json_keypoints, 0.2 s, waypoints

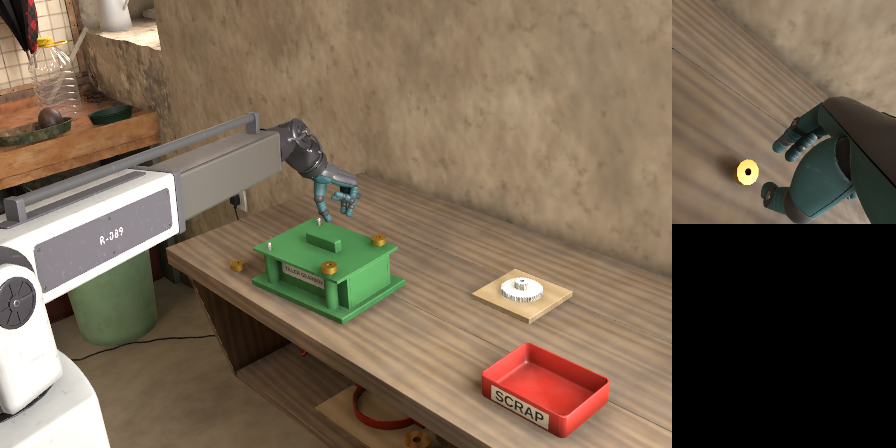R 912 154 71, 1 1 -100, 96 -29 0, 32, tips 15 24 122, 24 72 123, 6 72 123, -8 28 66, -17 31 57. Base. Camera -258 -791 743, 70 57 -42, 60 -79 -7
{"arm": {"points": [911.9, 153.6, 191.1, 887.5, 161.9, 71.1, 937.5, 146.7, 71.2], "thumb": [15.0, 24.4, 122.2], "index": [24.4, 71.6, 123.1], "middle": [5.8, 71.9, 123.0], "ring": [-7.8, 28.2, 66.0], "little": [-16.9, 30.9, 57.2]}, "base": [0.0, 0.0, 0.000]}

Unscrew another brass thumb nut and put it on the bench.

{"arm": {"points": [889.3, 115.8, 220.9, 863.8, 132.9, 100.8, 916.4, 99.6, 101.1], "thumb": [15.1, 18.6, 122.2], "index": [23.6, 75.4, 123.1], "middle": [5.7, 76.5, 123.0], "ring": [-8.8, 30.2, 73.0], "little": [-17.9, 30.9, 64.2]}, "base": [0.0, -0.1, 0.000]}
